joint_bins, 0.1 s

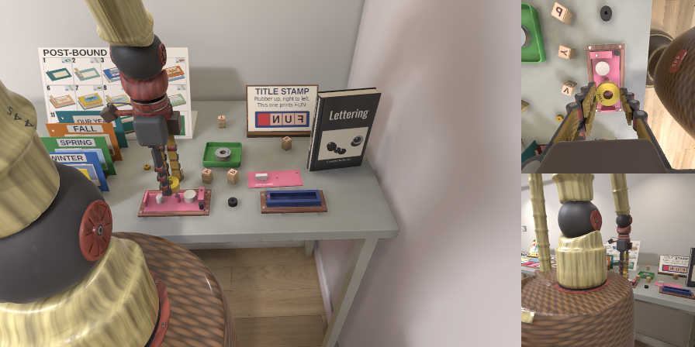R joints -17 -9 43 121 0 25 86, 357 103 80, 0 0 -100, -93 -36 -1, 40. Torso joints 263. Base. Camera -81 -252 567, 71 23 -66, 32 -95 2

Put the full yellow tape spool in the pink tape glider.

125 129 129 128 128 127 131 59 128 128 128 128
